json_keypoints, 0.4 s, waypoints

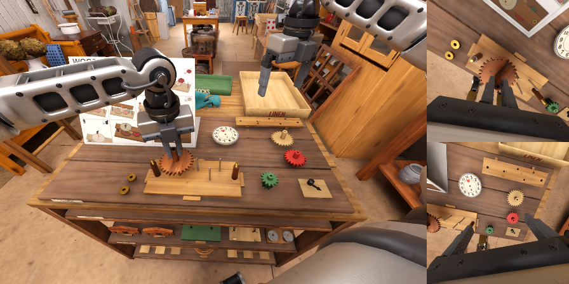R 426 -358 259, 0 0 -100, 0 -100 0, 110. L 416 -47 144, 0 0 -100, -9 -100 0, 15. Base. Head -23 45. Camera 115 -31 463, 65 -27 -71, -39 -92 0
{"right": {"points": [426.2, -358.2, 379.2, 426.3, -293.2, 259.2, 426.2, -423.2, 259.1]}, "left": {"points": [415.8, -46.9, 264.3, 414.5, -63.9, 144.3, 417.6, -29.2, 144.4]}, "base": [0.0, 0.0, 0.000], "head": [-0.397, 0.785]}

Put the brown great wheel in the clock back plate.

{"right": {"points": [426.4, -358.5, 379.0, 426.4, -293.4, 259.1, 426.3, -423.4, 259.0]}, "left": {"points": [415.6, -46.9, 214.6, 415.2, -56.8, 94.6, 417.0, -36.8, 94.6]}, "base": [0.1, 0.0, 0.000], "head": [-0.394, 0.785]}
